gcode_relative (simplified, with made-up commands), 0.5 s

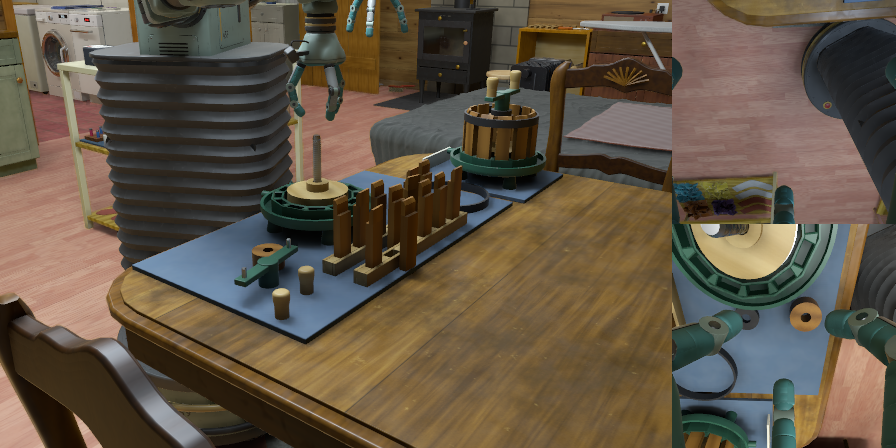R 375 -242 925, 0 -2 -100, -59 81 -1, 66, tips 0 -41 146, 35 20 147, -35 20 147. L 414 198 1044, 0 0 -100, 0 -100 0, 142, tips 0 82 147, 71 -41 147, -71 -41 147. Base. Camera 664 -1477 1186, -19 91 -37, 98 20 -1

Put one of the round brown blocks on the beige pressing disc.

T1 G91 G1 X-7.1 Y52.3 Z-94.3 A0.1 B0.0 C16.4 S66.0
